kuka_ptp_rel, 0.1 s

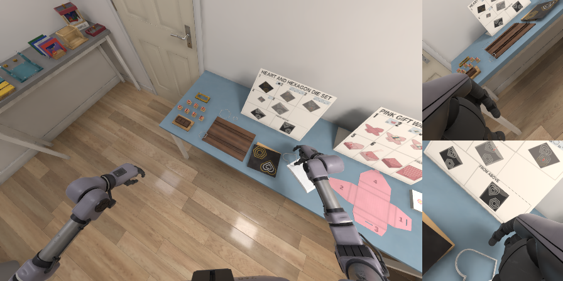R joints -8 39 94 29 -53 28, 439 -504 54, -3 12 -99, 94 -34 -7, 47, tips 15 4 124, 24 88 125, 5 43 74, -11 40 66, -27 37 59. L joints -28 55 129 53 -50 -11, 350 339 137, 0 0 -100, -76 64 0, 9, tips 15 -29 124, 22 -63 126, 5 -43 74, -11 -40 66, -27 -37 59. Torso joints 621. Base. Head -3 66. Camera 220 -3 831, 41 -2 -91, -5 -100 0

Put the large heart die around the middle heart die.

R: PTP_REL {A1 0.25, A2 -0.07, A3 -0.14, A4 -0.08, A5 -0.29, A6 -0.02}
L: PTP_REL {A1 0.20, A2 -0.20, A3 -0.04, A4 0.02, A5 -0.22, A6 -0.12}
